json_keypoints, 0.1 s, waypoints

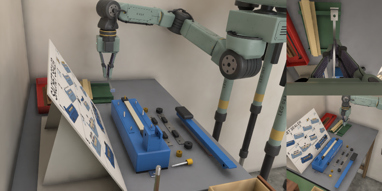R 613 -311 857, 0 -1 -100, -97 25 0, 5. Base. Camera 986 619 1201, -47 -79 -40, -87 48 7
{"arm": {"points": [613.4, -310.0, 977.0, 625.5, -314.0, 857.0, 601.3, -307.9, 857.0]}, "base": [0.0, 0.0, 0.000]}

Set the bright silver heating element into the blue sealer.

{"arm": {"points": [618.8, -248.6, 989.0, 628.5, -251.0, 869.0, 609.1, -245.8, 869.0]}, "base": [0.2, 0.0, 0.000]}
